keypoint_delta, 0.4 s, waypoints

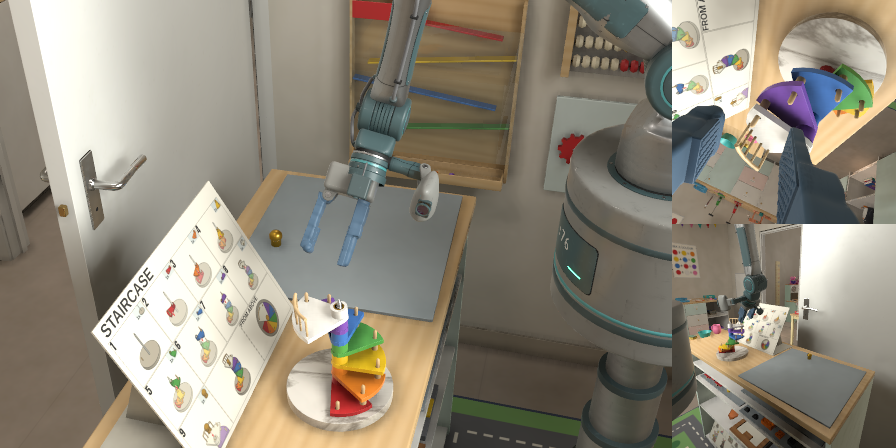R -1 821 1124, -31 75 -58, 95 18 -27, 46. Base. Camera 1044, 0 56 83, 100 1 0

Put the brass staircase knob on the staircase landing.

R498523537453496585439536589 B500500500
